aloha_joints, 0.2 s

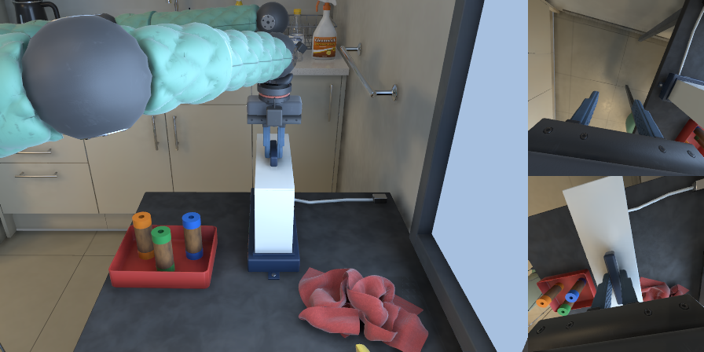R joints 103 4 -107 74 -73 78 162, 847 195 993, 0 0 -100, 99 -10 0, 16. L joints 84 58 -77 79 85 -97 15, 880 543 1001, 0 0 -100, -9 -100 0, 60. Torso joints 634. Camera 743 -679 1416, 8 87 -48, 100 -9 0
[1.470, 1.004, -1.342, 1.379, 1.484, -1.692, 0.269, 0.54, 1.798, 0.073, -1.861, 1.286, -1.280, 1.368, 2.824, 0.14, 0.634]

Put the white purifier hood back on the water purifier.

[1.470, 1.004, -1.342, 1.379, 1.484, -1.692, 0.269, 0.54, 1.797, 0.072, -1.862, 1.284, -1.280, 1.369, 2.823, 0.51, 0.634]
